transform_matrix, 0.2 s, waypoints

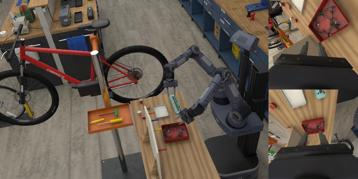R 520 -90 258, 7 42 -90, -99 17 0, 40. L 530 154 206, 54 -37 -75, -38 69 -61, 33. Camera 891 1616 1796, -4 -77 -63, -98 15 -13
right matrix: -0.156 -0.985 0.073 0.520 -0.890 0.172 0.422 -0.090 -0.428 0.001 -0.904 0.258; gripper: 0.040
left matrix: -0.751 -0.378 0.541 0.530 -0.617 0.694 -0.371 0.154 -0.235 -0.612 -0.755 0.206; gripper: 0.033

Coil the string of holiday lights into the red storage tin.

right matrix: -0.155 -0.985 0.076 0.520 -0.890 0.172 0.422 -0.090 -0.429 -0.002 -0.903 0.259
left matrix: -0.768 -0.270 0.581 0.501 -0.581 0.677 -0.452 0.192 -0.271 -0.685 -0.677 0.247
